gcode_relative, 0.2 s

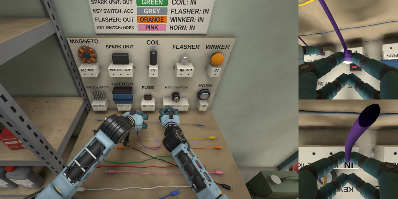R 652 -95 893, 97 0 -26, 0 100 -1, 1, tips 19 -9 130, 19 8 130, -19 6 129, -19 -7 129. L 562 41 940, 74 -27 -62, 34 94 0, 6, tips 18 10 130, 19 -12 131, -19 -5 130, -19 5 130. Base. Head 0 41. Camera 133 0 1421, 76 0 -65, 0 -100 0

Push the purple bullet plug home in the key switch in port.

T1 G91 G1 X2.5 Y-0.7 Z0.1 A0.0 B0.0 C0.0 S0.0
T1 M100 (thumb) 0.2 2.7 -1.9
T1 M100 (index) 0.0 -1.8 -1.7
T1 M100 (middle) 0.0 -3.2 -2.2
T1 M100 (ring) 0.0 1.9 -1.4
T2 G91 G1 X-0.3 Y0.0 Z0.2 A0.0 B0.0 C0.0 S0.4
M100 (base) -0.4 0.0 0.0
